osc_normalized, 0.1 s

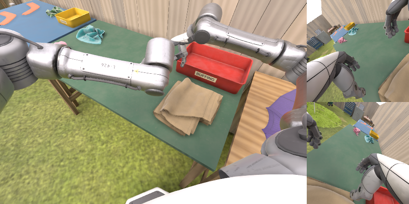R 635 -324 208, -8 2 -100, 89 46 -6, 64, tips 12 11 134, 25 90 136, 7 91 135, -11 91 132. L 535 -151 195, -3 -8 -100, -93 -35 6, 62, tips 12 -12 134, 25 -90 135, 7 -91 135, -11 -92 131. Base. Head -20 52. Camera 127 -29 629, 58 -21 -79, -34 -94 0

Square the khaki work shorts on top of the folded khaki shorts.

[-0.004, -0.042, -0.055, 0.003, 0.006, 0.019, -0.23, 0.000, 0.000, 0.000, 0.000, 0.000, 0.000, 0.000, 0.000, 0.000, 0.000, 0.000, 0.000, -0.024, -0.064, -0.045, -0.003, 0.005, 0.041, -0.21, 0.000, 0.000, 0.000, 0.000, 0.000, 0.000, 0.000, 0.000, 0.000, 0.000, 0.000, 0.000, 0.000, 0.000, 0.000, 0.000, 0.000]
